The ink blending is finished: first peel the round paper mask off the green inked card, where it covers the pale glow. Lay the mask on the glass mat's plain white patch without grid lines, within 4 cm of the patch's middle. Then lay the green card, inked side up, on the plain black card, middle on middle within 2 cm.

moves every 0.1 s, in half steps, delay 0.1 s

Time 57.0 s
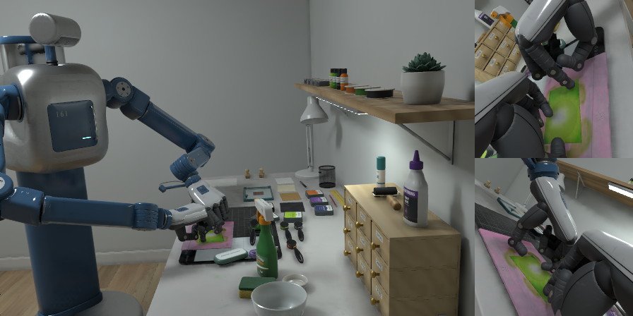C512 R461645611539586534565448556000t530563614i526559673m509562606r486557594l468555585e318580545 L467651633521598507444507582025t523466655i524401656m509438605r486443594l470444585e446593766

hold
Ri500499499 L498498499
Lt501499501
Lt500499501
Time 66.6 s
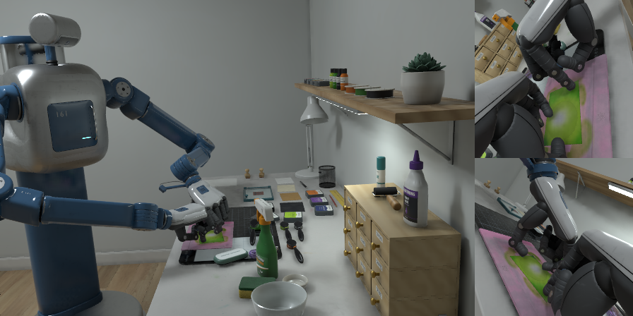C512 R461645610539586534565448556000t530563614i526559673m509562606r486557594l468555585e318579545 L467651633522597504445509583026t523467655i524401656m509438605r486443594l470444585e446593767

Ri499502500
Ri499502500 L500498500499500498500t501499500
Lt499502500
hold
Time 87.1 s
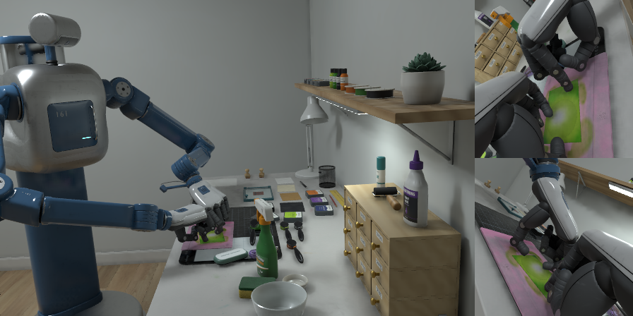C512 R461646611539586534565448556000t530563614i524568677m509562606r486557594l468555585e318580546 L468651633521598506444507583025t523466654i524401656m509438605r486443594l470444585e446593767

L498498499
Ri498509502
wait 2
Ri497509502 L499498498
Ri497510502
hold
Ri497510502 Lt501500500
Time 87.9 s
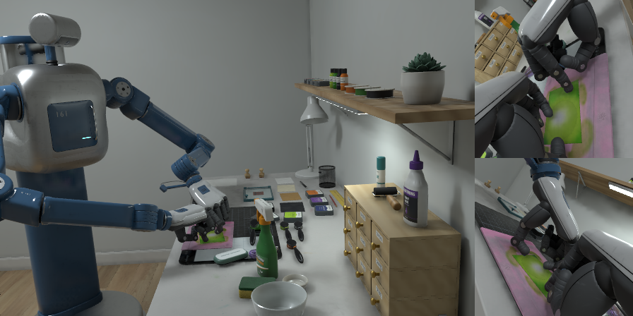C512 R461646610539586534565448556000t530563614i524569677m509562606r486557594l468555585e318580546 L468651633521598506444507583025t523466655i524401656m509438605r486443594l470444585e446593767

Ri497511502
hold
hold
L498500499
hold
hold
R499504502
hold
L498498499
L499498498
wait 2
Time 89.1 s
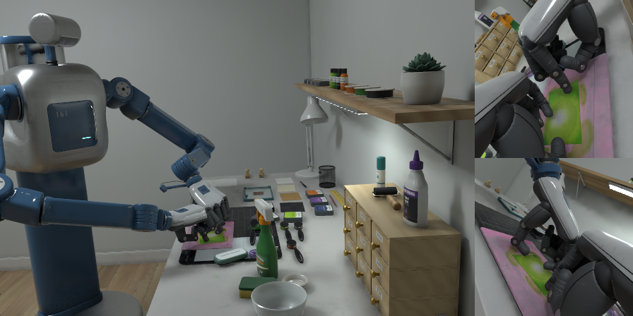C512 R461646610539586534565448556000t530563614i524571678m509562606r486557594l468555585e318580546 L468651633521598506444507583026t524466655i524401656m509438605r486443594l470444585e446593766

L498498499498500499500t500499500
hold
hold
L498500499
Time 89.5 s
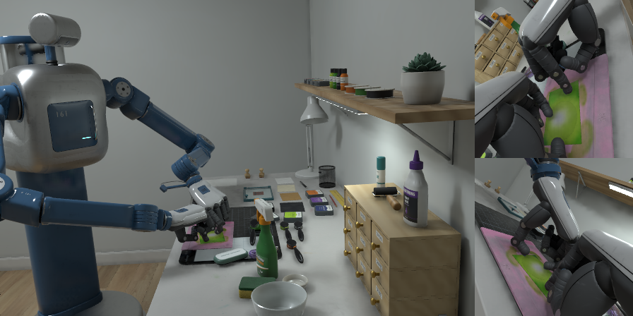C512 R461646610539586534565448556000t530563614i524571678m509562606r486557594l468555585e318580546 L468651633521598505445507583026t523466655i524401656m509438605r486443594l470444585e446593767

hold
hold
L500502500
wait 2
L498504499504500501500t501498501
L498504499508500502500
hold
L499504498t501499501
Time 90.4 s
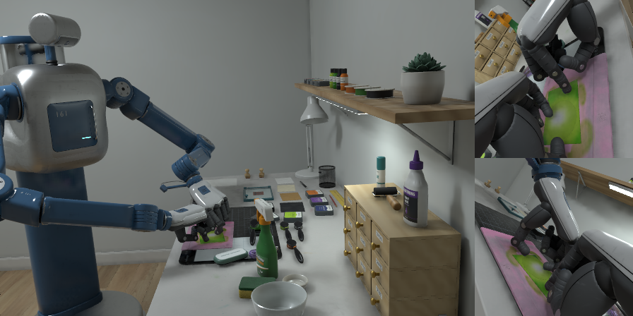C512 R461646610539586534565448556000t530563614i524571678m509562606r486557594l468555585e318580546 L468652633520598508445505583025t523465654i524401656m509438605r486443594l470444585e447594765

hold
L500504500500498500500
Lt502499501
hold
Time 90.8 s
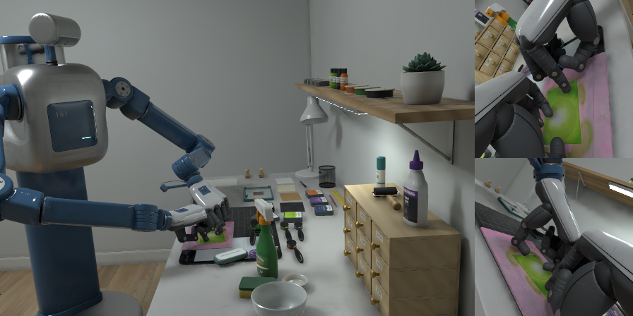C512 R461646610539586534565448556000t530563614i524571678m509562606r486557594l468555585e318580546 L468652633519598509444503583025t523466654i524401656m509438605r486443594l470444585e447594765

hold
hold
L499502498
Lt502499502
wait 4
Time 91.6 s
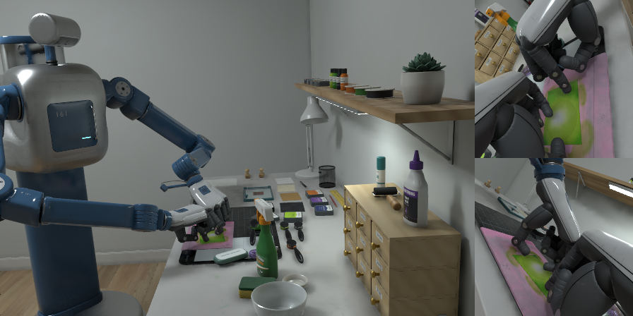C512 R461646610539586534565448556000t530563614i524571678m509562606r486557594l468555585e318580546 L468651633519598509444503583025t523466655i524401656m509438605r486443594l470444585e447594764

L501504498
hold
Lt503498500
Ri498508502 L498504499
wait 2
Ri498505501 L499502498
hold
Ri499503500 Lt502497500
hold
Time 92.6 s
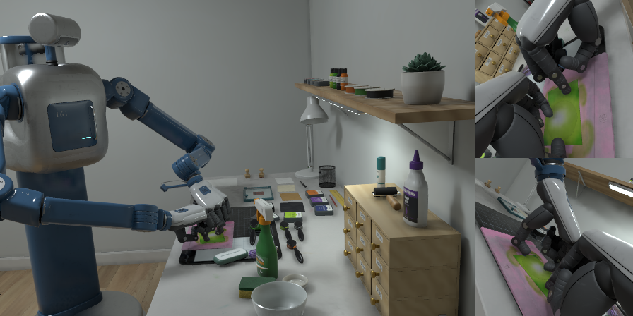C512 R461646611539586534565448556000t530563614i524572678m509562606r486557594l468555585e318580546 L468651632519598509444503583026t524467655i524401656m509438605r486443594l470444585e447594764

R498504501i499503500 Lt502496500
Ri499505501
hold
L499504498
hold
Lt502495500
hold
L499502498
hold
hold
L499502496t503494500
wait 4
Lt503493500
Ri499504501
hold
Lt503493499
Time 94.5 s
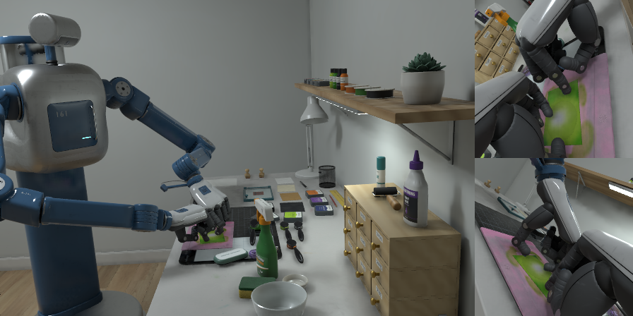C512 R461646611539586534565448556000t530563614i524572678m509562606r486557594l468555585e318580546 L468651632519598509444503583026t523467655i524401656m509438605r486443594l470444585e447594764

Ri499503500
hold
Lt503492499
hold
Ri499504501
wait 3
Ri499503500
hold
Lt504492499
hold
hold
Ri499504501
hold
hold
Lt504491499
Ri499503500
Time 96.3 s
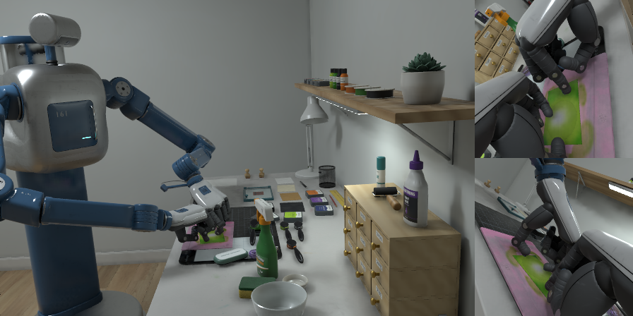C512 R461646611539586534565448556000t530563614i524571678m509562606r486557594l468555585e318580546 L468651632519598509444503583025t523466655i524401656m509438605r486443594l470444585e447594764

hold
Lt501498499
Lt501500500
Ri499504501 Lt500501500
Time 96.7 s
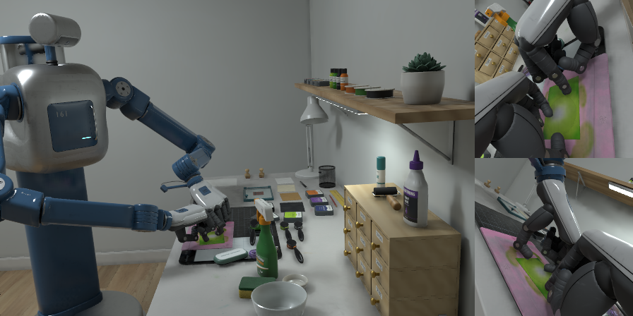C512 R461646611539586534565448556000t530563614i524570677m509562606r486557594l468555585e318580546 L468652632519598509444503583019t526460654i524401656m509438605r486443594l470444585e447594764

Ri499505501 Lt499502501
Lt499503501
Ri499504501 Lt499503501
Lt499503501
Lt499503501
Lt499503501
Ri499503500
R498506501 L498498501t499503501
Re503506511 L498492501e501492498
Ri499504501e503502513 L498486501e501486498
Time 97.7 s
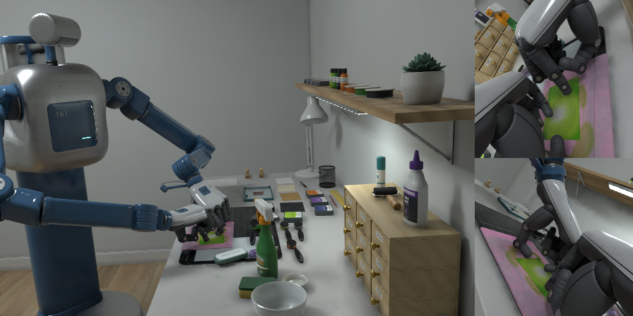C512 R461646611539586534565448556000t530563614i524570677m509562606r486557594l468555585e318580546 L468652632519598509444503583022t524463654i524401656m509438605r486443594l470444585e447594763

R496504501i499505501 L499486502e501486496
L498494501t500501500
R498506501
hold
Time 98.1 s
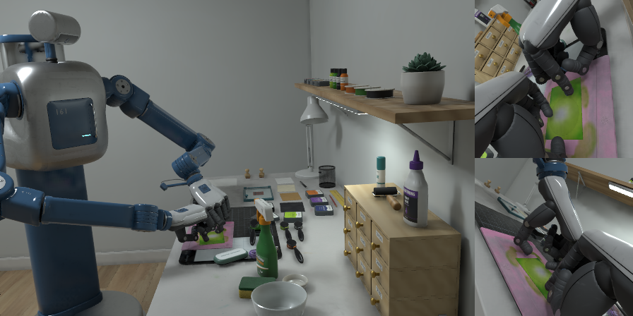C512 R461646611539586534565448556000t530563614i524571678m509562606r486557594l468555585e318579547 L468650632519598509444503583024t524465655i524401656m509438605r486443594l470444585e447592764

L498496499
R496504501
Ri499506501 L498496499500502500500
L496498499499508498500
L497496497497510497500
L500498494
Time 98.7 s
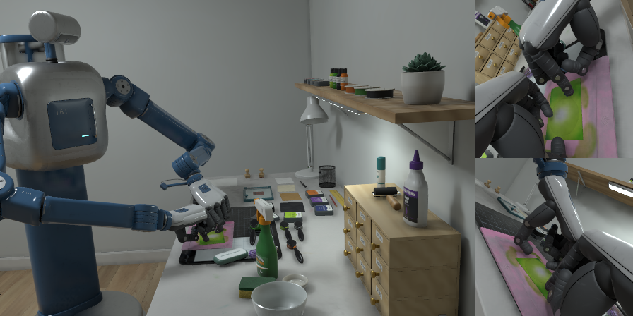C512 R461646611539586534565448556000t530563614i524571678m509562606r486557594l468555585e318579547 L468650632520598508446504584025t524465655i524401656m509438605r486443594l470444585e447591764

L505498491498502499500
L502504492
L499506498
hold
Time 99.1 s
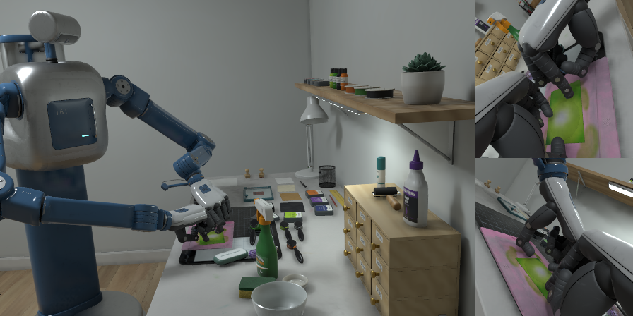C512 R461646611539586534565448556000t530563614i524571678m509562606r486557594l468555585e318579547 L469650630521598506448505585025t524465655i523401656m509438605r486443594l470444585e447591764

hold
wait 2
Rm499500500
Ri498506501 L498500499
hold
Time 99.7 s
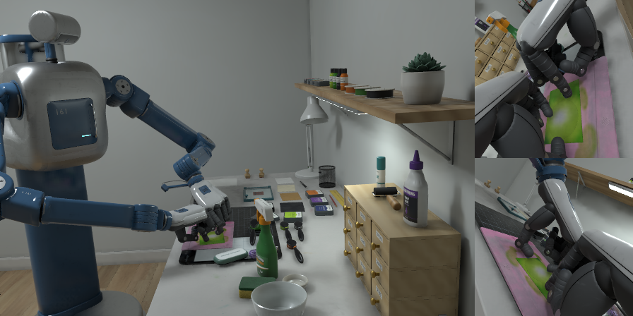C512 R461646611539586534565448556000t530563614i524571678m509562606r486557594l468555585e318579547 L469651630521598506448506585025t524465655i523401656m509438605r486443594l470444585e447591764

L498500499
L498500499i500501500
L498502499
hold
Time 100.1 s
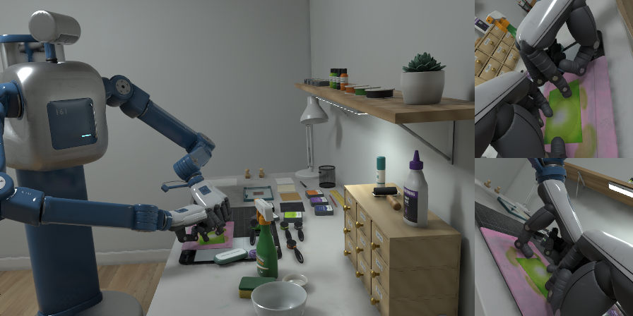C512 R461646610539586534565448556000t530563614i524571678m508562606r486557594l468555585e317579547 L469651630521598506448506585025t524466655i524401656m509438605r486443594l470444585e447592764

Rm501500500 L498498499
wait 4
Li500499500
Ri499506501
Rm500501500
L499498498
hold
hold
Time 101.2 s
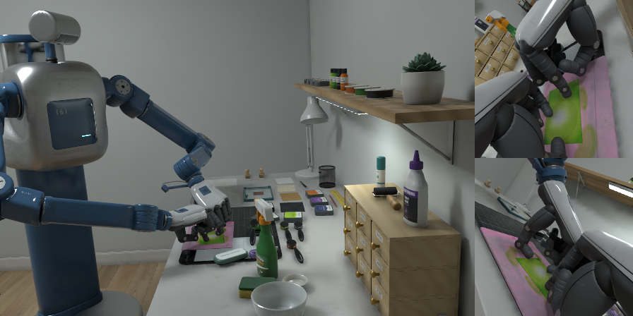C512 R461646610539586534565448556000t530563614i524571678m509562605r486557594l468555585e317580547 L469651630521598506448506585025t524466655i523401656m509438605r486443594l470444585e447592764

Rm499500501
hold
Li500501500
L498500499
L499502498
Ri499505501
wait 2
Li500499500
L499502498
Rm501500500
hold
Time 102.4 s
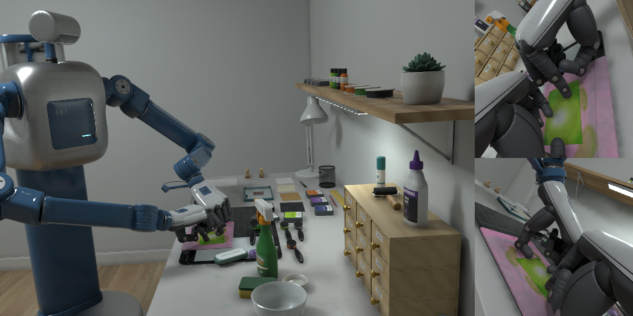C512 R461646610539585534565448556000t530563614i524571678m509562605r486557594l468555585e317580547 L469651630521598506448506585026t523467654i523401656m509438605r486443594l470444585e447592764

hold
R498506501
Re504504509 L498496499t501498501e500498494
L498492499e499492496
Rm499501501 L498492499
hold
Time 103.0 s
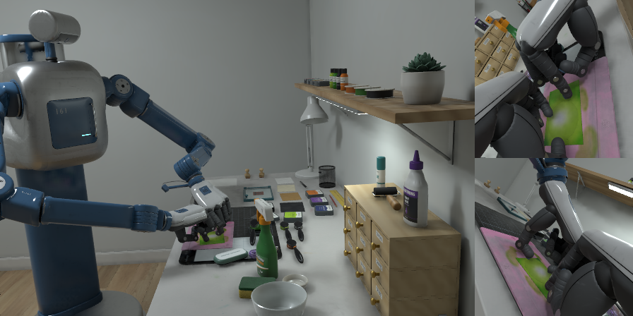C512 R461646610539585534565448556000t530563614i524571678m509562605r486557594l468555585e317580548 L469651630520598506448505585026t524466655i523401656m509438605r486443594l470444585e447591764

Lt500501499
R498504501
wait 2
R498504501504500501500
R499506498514500502500 Li500501500
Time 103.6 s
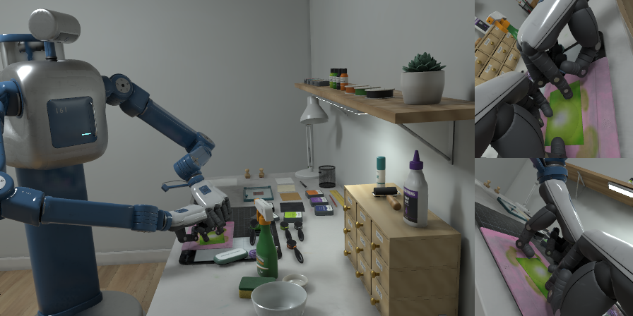C512 R461646610539585534565448556000t530563614i524571678m508562606r486557594l468555585e317579548 L469651630521598506448506585025t524466654i523401656m509438605r486443594l470444585e447591764

R499506496520502503500
R497506495522502504500m500500499
R497506495520502503500
R497506497516500502500
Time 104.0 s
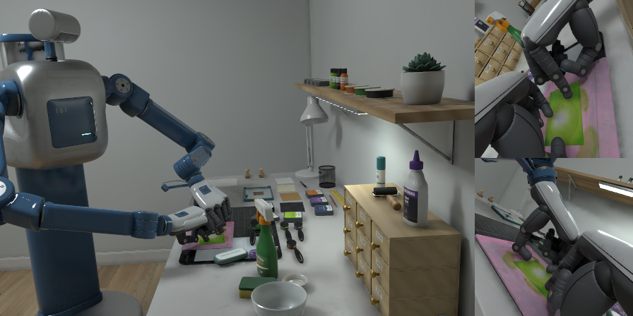C512 R461646610538581544566443549000t530563614i524571678m508563606r486557594l468555585e316585551 L469651629521598506448506585025t524466654i524402656m509438605r486443594l470444585e447591764

R498506499510500501500
R498504499
Li500499500
hold
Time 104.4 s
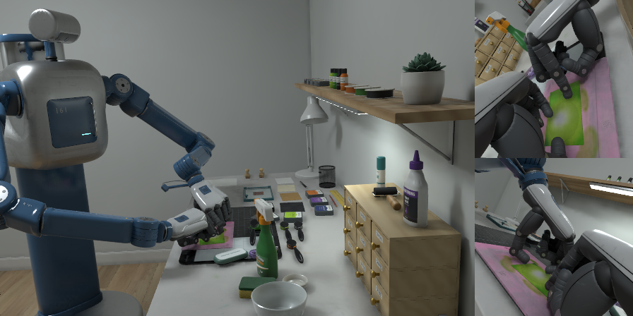C512 R461646610538578550567440544000t530563614i524571678m508562605r486557594l468555585e316589554 L469651630521598506448506585025t524466654i524402656m509438605r486443594l470444585e447591764

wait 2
L498498501
Ri499504501 L497498503
L495498505
hold
Ri499503500 L498500501
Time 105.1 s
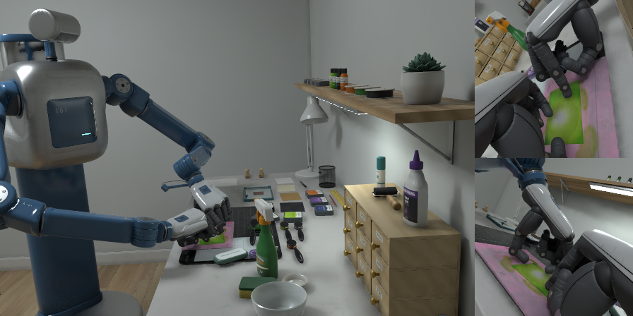C512 R461646610538578550567440543000t530563614i524572678m508562605r486557594l468555585e316589554 L469651630521598506448506585025t524466654i524401656m509438605r486443594l470444585e447591764

R498504501
hold
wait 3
Ri499504501 L498500501
hold
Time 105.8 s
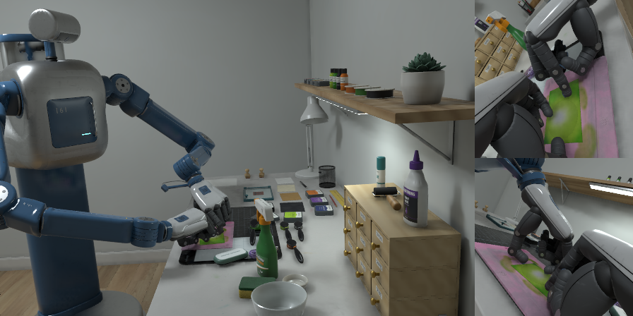C512 R461646610538578550567440543000t530563614i524571678m508562605r486557594l468555585e316589554 L469651630521598506448506585025t524466654i524401656m509438605r486443594l470444585e446591764

L498500499
L498500499
Ri499503500
L498500499
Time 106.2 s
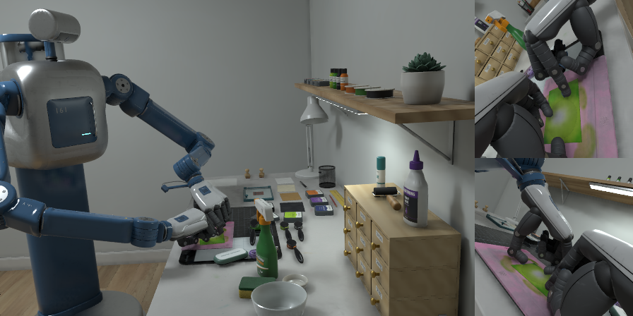C512 R461646610538578550567440543000t530563614i524571678m508562605r486557594l468555585e316589554 L469652630521598506448506585025t524466654i524401656m509438605r486443594l470444585e446591764

L498498499
Lt500500501
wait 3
Ri499504501 Lt499500501
hold
L499498498
Ri499503500
hold
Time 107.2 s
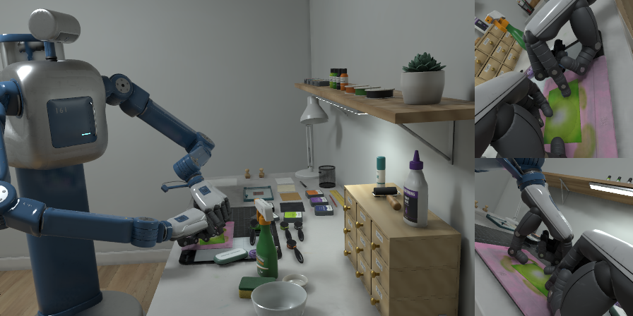C512 R461646610538578550567440543000t530563614i524571678m508562605r486557594l468555585e316589554 L469651630521598506448505585025t523466655i524401656m509438605r486443594l470444585e446591764

hold
Lt501500500
hold
hold
Ri499504501 L499498498
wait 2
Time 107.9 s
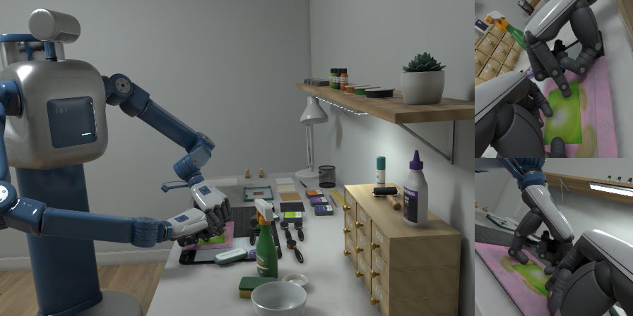C512 R461646610538578550567440543000t530563614i524571678m508562605r486557594l468555585e316589554 L469651630521598506448505585025t523466655i524401656m509438605r486443594l470444585e446591764

Ri499503500
hold
L498498499500500500500t501500499
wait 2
Ri499504501 L499500498
hold
Lt499500501
Ri499503500 L498500499
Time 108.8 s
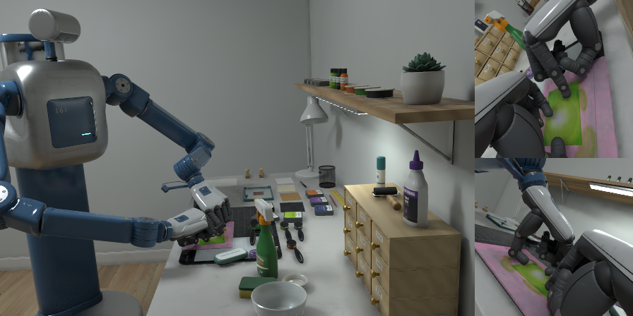C512 R461646610538578550567440543000t530563614i524571678m508562605r486557594l468555585e316589554 L469651629521598506448505585025t524466654i524401656m509438605r486443594l470444585e446591763

hold
hold
L498500499
L499502498
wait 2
Ri499504501
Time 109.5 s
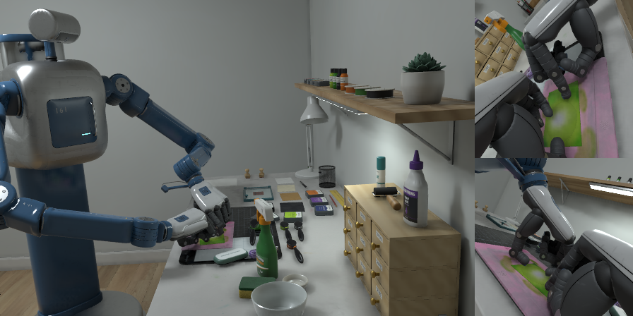C512 R461646610538578550567440543000t530563614i524571678m508562605r486557594l468555585e316589554 L469651629520598506448505585025t523466654i524401656m509438605r486443594l470444585e446591763

Lt501500501
hold
Ri499503500
L499502498
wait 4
Ri499504501 Lt501501501
L498500501
hold
Ri499503500 Lt501501501
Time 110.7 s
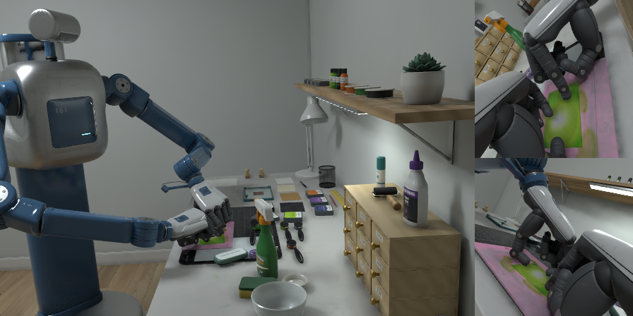C512 R461646610538578550567440543000t530563614i524571678m508562605r486557594l468555585e316589554 L469651629520598506448505585025t523465655i524401656m509438605r486443594l470444585e446591763

hold
hold
L498500501t501501501
L498498499
hold
hold
Ri499504501
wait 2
Ri499503500 Lt501501500
hold
L498498501t500501500
Lt500501500
hold
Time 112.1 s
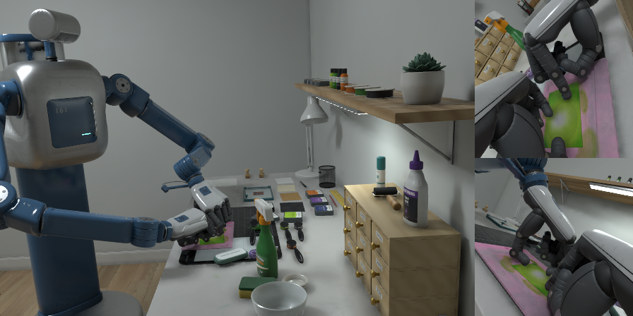C512 R461646610538578550567440543000t530563614i524571678m508562605r486557594l468555585e316589554 L469651629520598506448505585025t524466655i524401656m509438605r486443594l470444585e446591763

Ri499504501 L498498499
hold
hold
Ri499503500 Lt499500500
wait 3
Lt500499500
hold
hold
Ri499504501 L498496501
L497494503
L498494508
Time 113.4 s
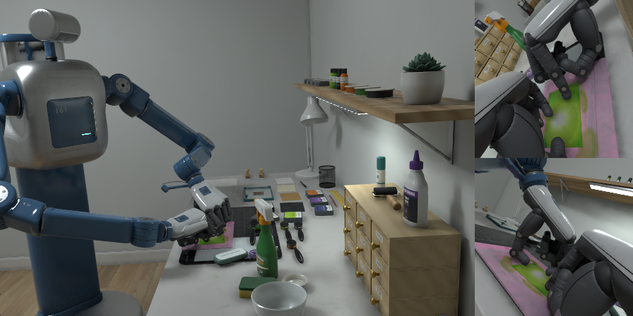C512 R461646610538578550567440543000t530563614i524571678m508562605r486557594l468555585e316589554 L469651629521598506448505585025t523466655i524401656m509438605r486443594l470444585e446591763

Ri499503500 L497496512
hold
L497498503
hold
